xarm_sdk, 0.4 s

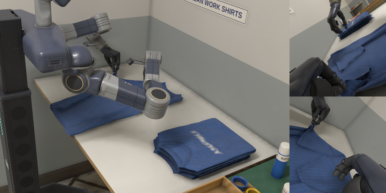R 513 -39 934, 7 11 -99, 55 83 14, 34, tips 15 22 124, 24 72 125, 6 71 125, -10 40 66, -22 40 59. L 504 273 882, 13 -35 -93, -32 87 -37, 0, tips 15 -46 124, 24 -46 124, 6 -49 126, -10 -43 56, -22 -42 51. Base. Camera -379 -1302 1692, 51 72 -47, 84 -54 7
right.set_servo_cartesian([513.1, -38.7, 933.9, 172.2, -0.2, 146.4])
right.set_gripper_position(303)
right.move_thumb(15.0, 22.1, 123.8)
right.move_index(24.1, 71.6, 125.0)
right.move_middle(6.1, 71.1, 125.1)
right.move_ring(-9.6, 39.8, 65.8)
right.move_little(-21.6, 39.6, 59.1)
left.set_servo_cartesian([503.8, 273.4, 882.3, -158.0, 0.0, -159.7])
left.set_gripper_position(0)
left.move_thumb(15.2, -45.7, 123.8)
left.move_index(23.8, -45.9, 124.2)
left.move_middle(6.0, -49.3, 126.1)
left.move_ring(-9.8, -42.9, 55.9)
left.move_little(-21.8, -41.6, 51.1)
base.move(0.0, 0.0, 0.0)

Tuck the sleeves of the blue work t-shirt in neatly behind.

right.set_servo_cartesian([498.0, 13.0, 921.5, 170.0, 0.0, 152.1])
right.set_gripper_position(304)
right.move_thumb(15.1, 21.9, 123.9)
right.move_index(24.0, 71.7, 124.9)
right.move_middle(6.1, 71.0, 125.1)
right.move_little(-21.3, 39.6, 58.7)
left.set_servo_cartesian([503.7, 273.5, 882.6, -158.0, 0.0, -159.7])
left.move_thumb(20.2, -81.4, 102.7)
left.move_index(17.8, -29.5, 116.2)
left.move_middle(3.6, -28.9, 112.9)
left.move_ring(-9.9, -43.2, 55.7)
left.move_little(-21.0, -40.7, 51.8)
base.move(-0.2, 0.0, 0.0)
